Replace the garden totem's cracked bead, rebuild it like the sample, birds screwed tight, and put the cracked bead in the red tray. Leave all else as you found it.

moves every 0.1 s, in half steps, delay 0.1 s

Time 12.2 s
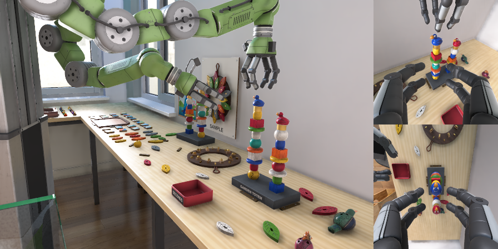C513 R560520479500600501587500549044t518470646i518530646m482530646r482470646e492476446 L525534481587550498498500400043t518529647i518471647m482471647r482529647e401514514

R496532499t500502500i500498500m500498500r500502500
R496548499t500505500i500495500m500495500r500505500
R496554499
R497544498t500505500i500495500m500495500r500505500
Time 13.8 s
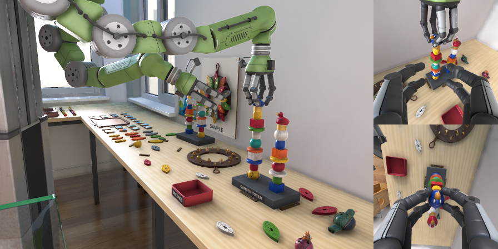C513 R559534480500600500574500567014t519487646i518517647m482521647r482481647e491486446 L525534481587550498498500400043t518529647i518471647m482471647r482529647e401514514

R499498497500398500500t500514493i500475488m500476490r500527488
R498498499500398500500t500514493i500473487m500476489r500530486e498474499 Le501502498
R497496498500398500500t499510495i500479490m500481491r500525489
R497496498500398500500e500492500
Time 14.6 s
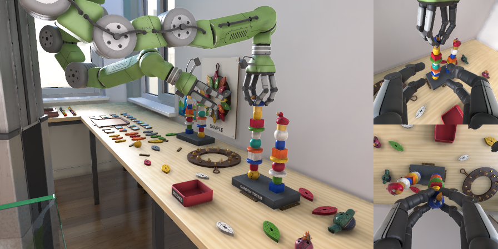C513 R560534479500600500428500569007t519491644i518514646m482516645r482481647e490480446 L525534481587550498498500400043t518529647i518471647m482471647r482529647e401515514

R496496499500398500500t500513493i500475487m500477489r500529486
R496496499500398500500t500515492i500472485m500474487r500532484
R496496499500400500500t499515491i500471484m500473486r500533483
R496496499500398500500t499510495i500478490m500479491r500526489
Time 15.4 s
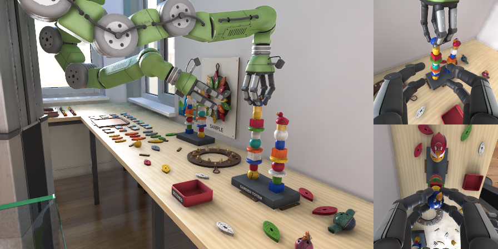C513 R560533480501600500429500429016t518485646i518517647m482517646r482479647e490473445 L525534481587550498498500400043t518529647i518471647m482471647r482529647e401516514

R497500498500400500500t500496501i500503500r500504499
R495498497500398500500t500499500
R496498495500398500500t500501500
R498500496500398500500t500501500i500499500r500505498
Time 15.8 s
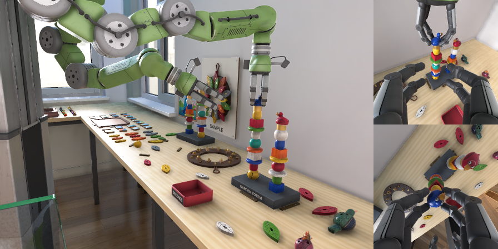C513 R560533480500600500489500401023t518481647i518520647m482518647r482479647e490473445 L525534481587550498498500400043t518529647i518471647m482471647r482529647e401516514

R498498496500398500500r500506498
R498498496500398500500i500498500
R498498496500404500500t500497500i500501500m500503500r500503498
R498498496500424500500t500492500i500508500m500508500r500497499
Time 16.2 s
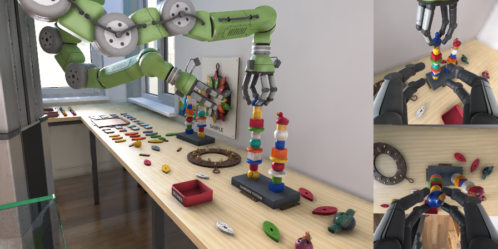C513 R559533480500600500568500426022t518481647i518519647m482519647r482479647e490473445 L525534481587550498498500400043t518529647i518471647m482471647r482529647e401516514

R498498496500448500500t500491500i500511500m500509500r500494499
R498498496500474500500i500508500r500494499
Ri500503500r500495500
hold
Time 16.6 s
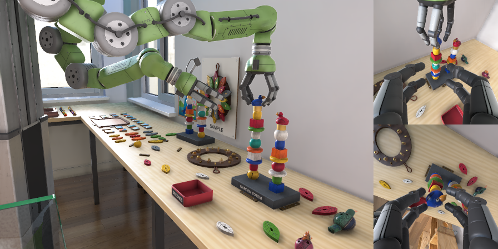C513 R560533479500600500583500445040t518472647i518529647m482527647r482474646e490473445 L525534481587550498498500400043t518529647i518471647m482471647r482529647e401516514

hold
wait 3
R497498501
hold
hold
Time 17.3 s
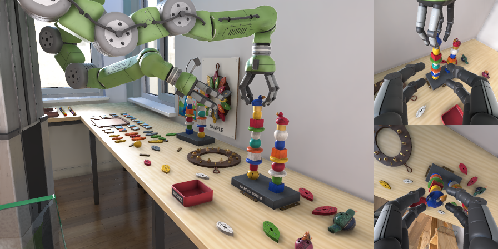C513 R560533480500600500583500445040t518472647i518529647m482528647r482472646e490473445 L525534481587550498498500400043t518529647i518471647m482471647r482529647e401516514

hold
R497500498501544498500e502544501 Le503498499
R497500498501588498500e504560501 Le501496498
R497500498500604500500
R497498498500606500500
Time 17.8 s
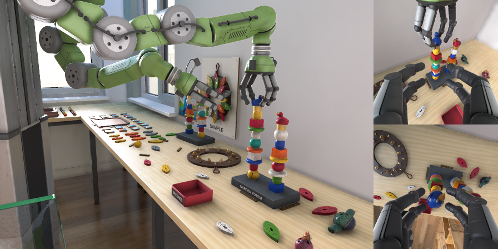C513 R560533480500600500553500415040t518472647i518529647m482528647r482472646e490481446 L525534481587550498498500400043t518529647i518471647m482471647r482529647e401515514

R497500498500604500500
R497498498500604500500
R498496499500604500500
R497498498500604500500
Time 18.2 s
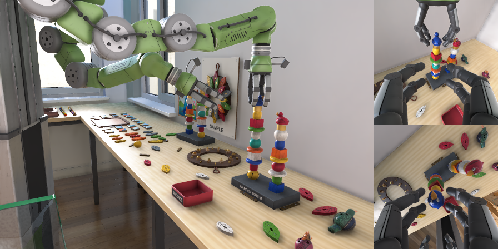C513 R560533480500600500476500403040t518472647i518529647m482528647r482472646e491485446 L525534481587550498498500400043t518529647i518471647m482471647r482529647e401515514

R497500498500604500500
R497500498500604500500
R497498498500606500500
R497498498500606500500
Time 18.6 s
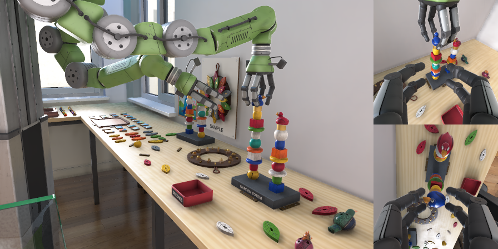C513 R560534480500600500419500441040t518472647i518529647m482528647r482472646e492488446 L525534481587550498498500400043t518529647i518471647m482471647r482529647e401515514

R497498498500604500500
R497498498500604500500
R498498499500604500500
R498498499500604500500
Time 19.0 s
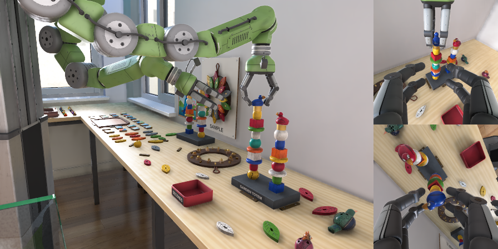C513 R559533480500600500402500518040t518472647i518529647m482528647r482472646e492490447 L525534481587550498498500400043t518529647i518471647m482471647r482529647e401515514

R497498498500606500500
R497498498501606498500
R497498498501604498500
R497498498500604500500
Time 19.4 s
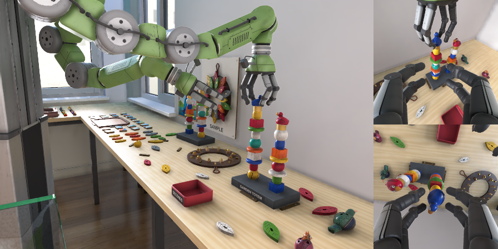C513 R560534480501600500453500588040t518472647i518529647m482528647r482472646e493492447 L525534481587550498498500400043t518529647i518471647m482471647r482529647e401515514

R497498498500604500500
R497498498500604500500
R497500498502604501500
R497498498501606498500
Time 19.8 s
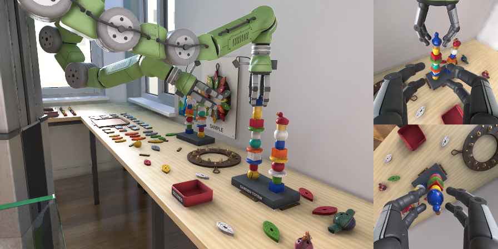C513 R560534480500600500530500595040t518472647i518529647m482528647r482472646e493493447 L525534481587550498498500400043t518529647i518471647m482471647r482529647e401515514

R497498498500606500500
R497498498500604500500
R498498496500604500500
R497498498501604498500t500503500i500496500m500496500r500502501
